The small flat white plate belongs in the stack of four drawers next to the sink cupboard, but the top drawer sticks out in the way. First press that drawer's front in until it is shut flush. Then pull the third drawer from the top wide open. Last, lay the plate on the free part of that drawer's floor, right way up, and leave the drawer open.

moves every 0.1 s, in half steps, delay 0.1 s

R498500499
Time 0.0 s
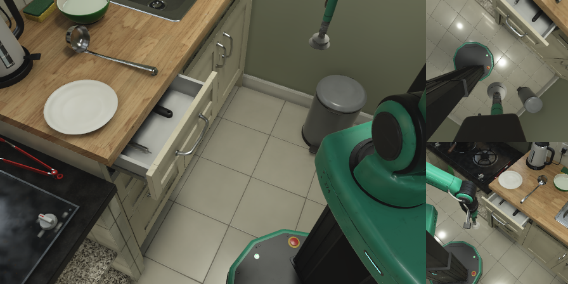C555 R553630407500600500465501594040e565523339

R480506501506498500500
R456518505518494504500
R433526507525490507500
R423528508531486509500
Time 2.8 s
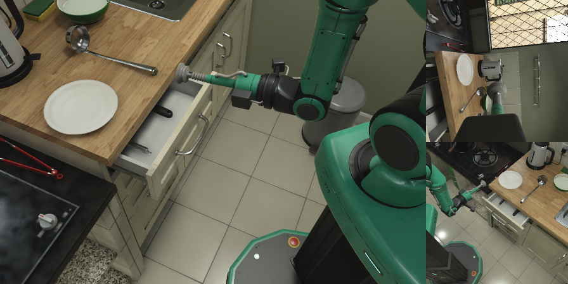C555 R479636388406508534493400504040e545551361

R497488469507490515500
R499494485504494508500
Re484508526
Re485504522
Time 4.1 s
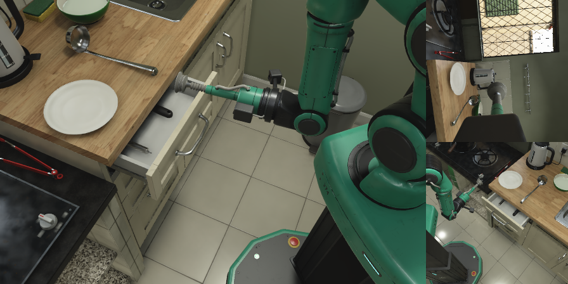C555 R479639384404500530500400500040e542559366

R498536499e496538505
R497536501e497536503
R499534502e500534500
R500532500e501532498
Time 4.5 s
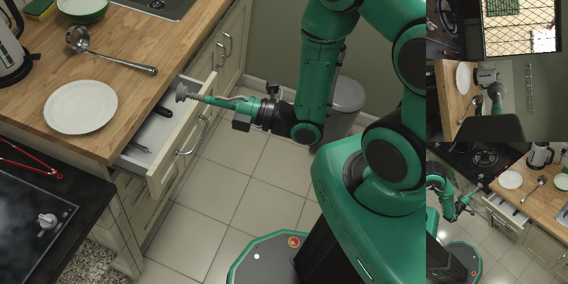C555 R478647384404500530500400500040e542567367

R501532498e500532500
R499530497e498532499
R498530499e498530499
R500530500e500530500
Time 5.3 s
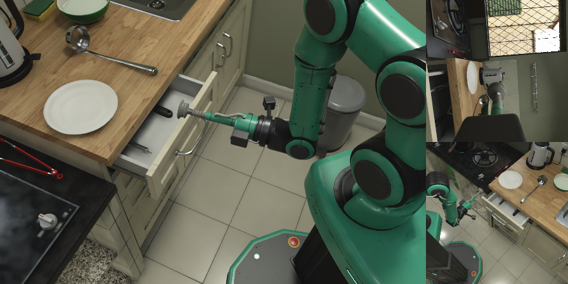C555 R479660384404500530500400500040e542580367

R500528500e501528498
R500528500e502530501
R500528500e500530500
R498530499e500530500
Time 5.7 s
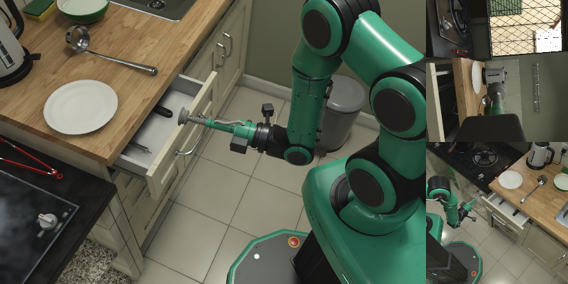C555 R479666384404500530500400500040e542587367

R498530499e500532500
R500530500e500532500
R500530500e500532500
R500532500e499532502
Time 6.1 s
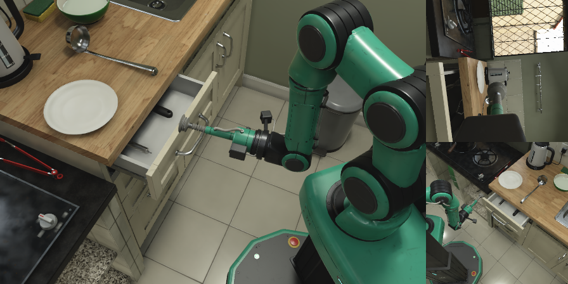C555 R479673384404500530500400500040e542593367

R498528499e500528500
R498524499e501526498
R500526500e500528500
R500528500e500526500
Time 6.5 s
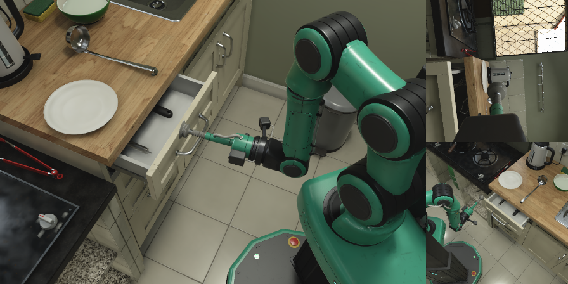C555 R479679384404500530500400500040e542599367

R500524500e501526498
R498522499e501524498
R498524499e500524500
R498528499e499528502
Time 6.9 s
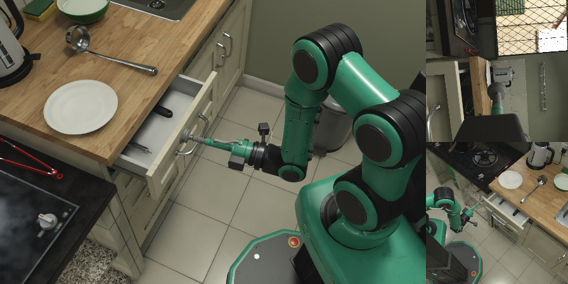C555 R479684384404500530500400500040e542604366

R500528500e500528500
R500528500e500530500
R500526500e500528500
R500524500e500526500
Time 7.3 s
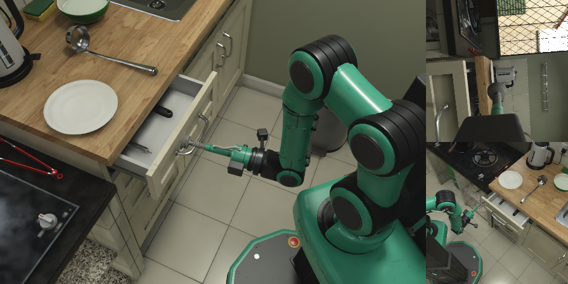C555 R479690384404500530500400500040e542611367

R500522500e501524498
R498524499e501524498
R498526499e500528500
R498526499e500526500
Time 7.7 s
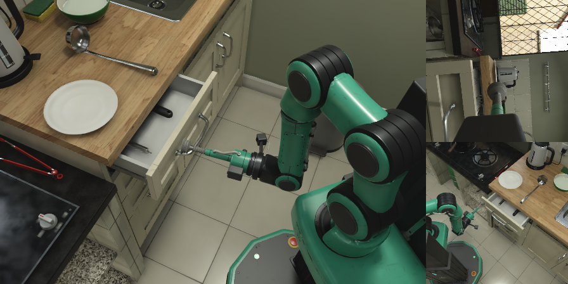C555 R479695384404500530500400500040e542616366

R500526500e499528502
R500526500e499526502
R499524502e500524500
R499522502e501522498
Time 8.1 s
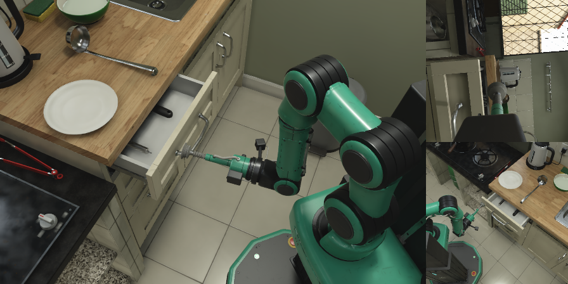C555 R479701384404500530500400500040e542621367

R500520500e501522498
R498520499e500522500
R498520499e500522500
R500522500e500522500
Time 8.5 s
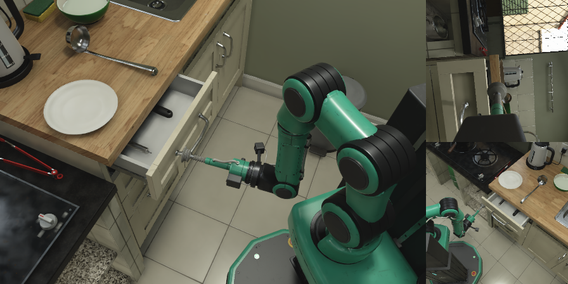C555 R478705384404500530500400500040e542626367

R500524500e499526502
R500522500e500524500
R498520499e501522498
R498522499e500522500
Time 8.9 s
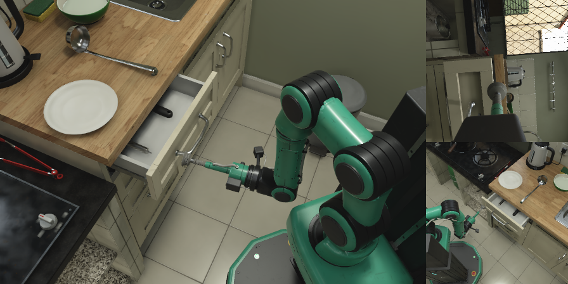C555 R479710384404500530500400500040e542631367

R500522500e500522500
R500522500e500524500
R500522500e500524500
R498520499e500522500
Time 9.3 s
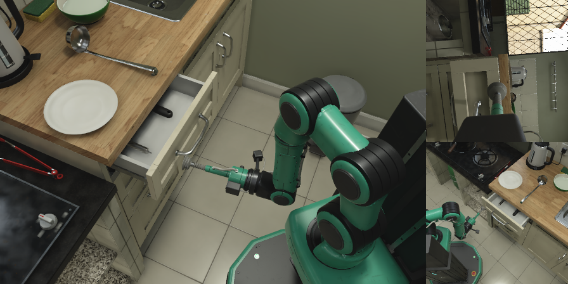C555 R479715384404500530500400500040e542635367

R498520499e500520500
R500520500e500522500
R500518500e500520500
R500516500e501516498
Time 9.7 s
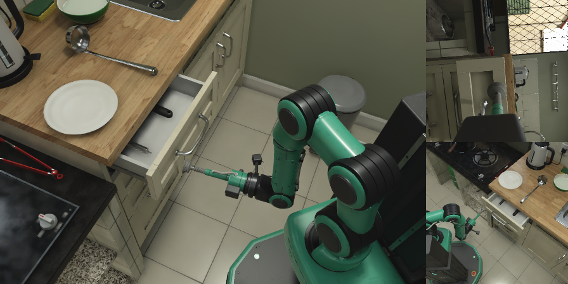C555 R479719384404500530500400500040e542640367

R498518499e500520500
R500520500e500522500
R500520500e500522500
R500520500e500520500
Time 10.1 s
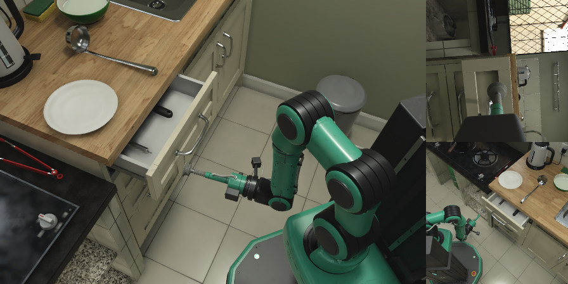C555 R479723384404500530500400500040e542644367

R498518499e500520500
R498518499e500518500
R500518500e500518500
R500518500e500518500
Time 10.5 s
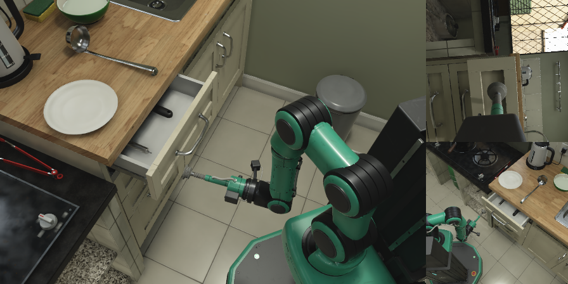C555 R479727384404500530500400500040e542648367

R500516500e500518500
R498512499e501514498
R500506500e503508497
R500502500e504504495
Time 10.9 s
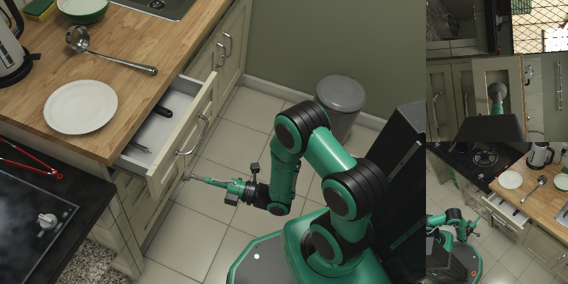C555 R479730384404500530500400500040e542650366

Re504502495
hold
hold
R471500515500498500500e494500487
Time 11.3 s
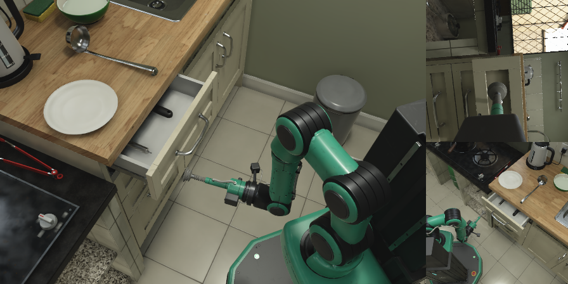C555 R479730384404500530500400500040e543650365

R445498529500496500500e483500487
R438496530e476500491
R445498527e474500497
R451502522501500498500
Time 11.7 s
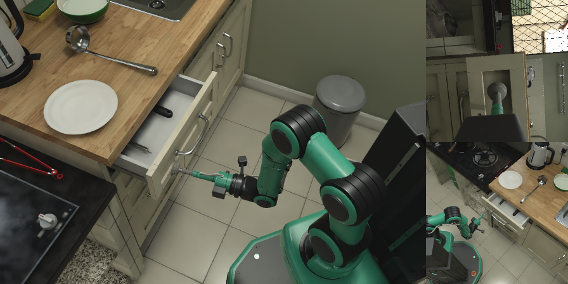C555 R467729390404500528500400500040e538651364

R452500521
R446498525
R439498533
R431498536
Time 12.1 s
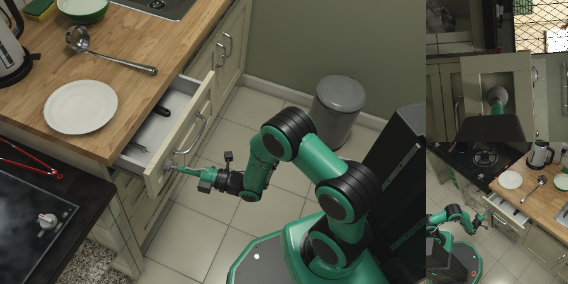C555 R456730395404500528500400500040e533652363

R427498535
R431498532
R438498530
R443498526
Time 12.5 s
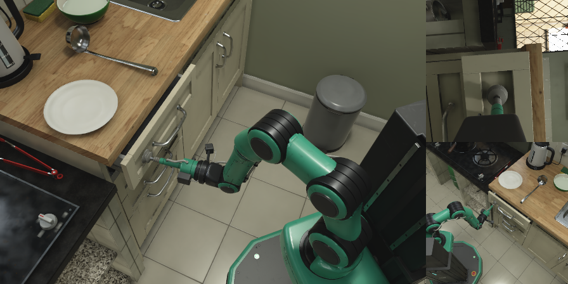C555 R442730401404500528500400500040e527655363

R451498522
R459498519
R464498517
R472498513
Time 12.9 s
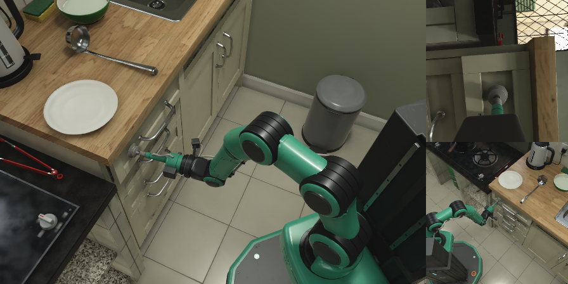C555 R432730406404500528500400500040e524657364

R477498511
R480498508
R485500507
R490500505
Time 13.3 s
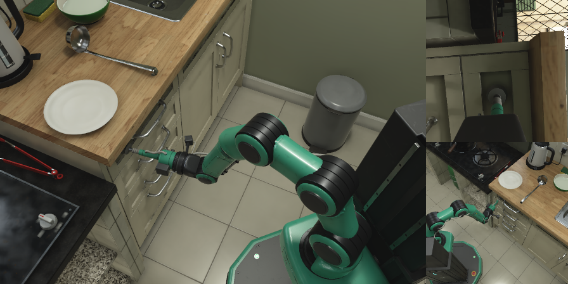C555 R429729407404500528500400499040e522659364

hold
hold
hold
R530500488500508500500
R562504476500516500500
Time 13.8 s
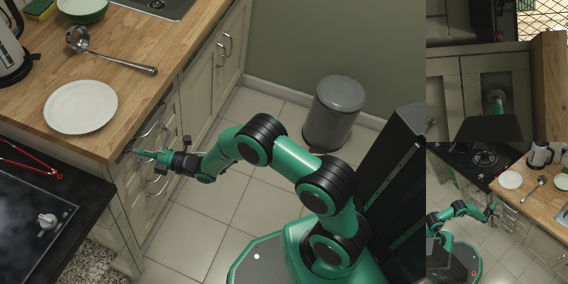C555 R431729407405500530500400500040e523658363

R574524468500518500500
R569552468499516502500
R546580479500510500500
R522598491
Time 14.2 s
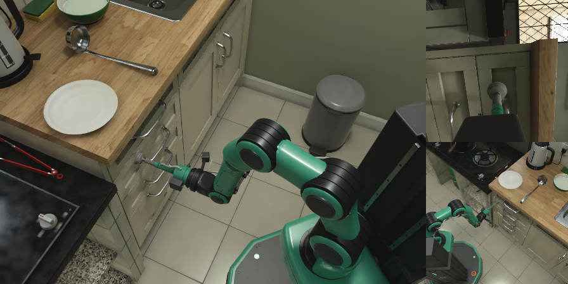C555 R444739401408500540499400500040e522662361

R507604498
R503606499
R501606498
R501606498500502500500
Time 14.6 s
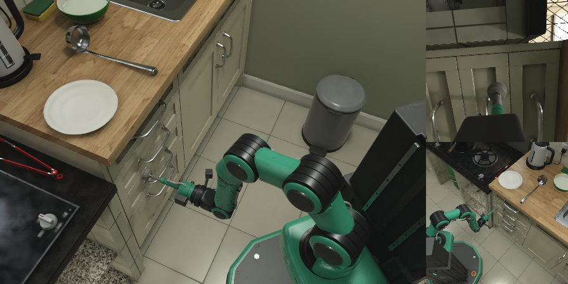C555 R445762400409500540500400500040e516683366

R502604501
R502604501
R500604500
R497604501
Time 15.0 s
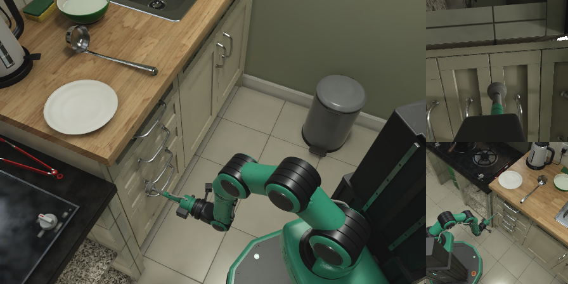C555 R445785401409499541500400499040e515706366

R483594506
R467578514
R454544519
R452516521
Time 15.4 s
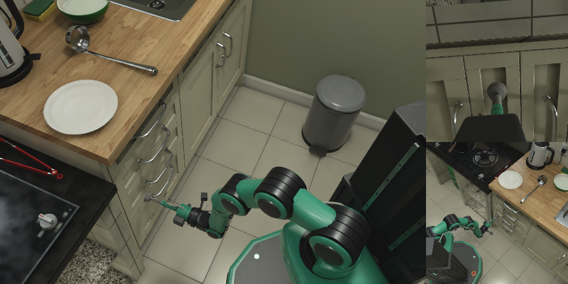C555 R438801403409499541500400499040e516724364

R459500519
R469500514
R482498508
R493498502500500500460
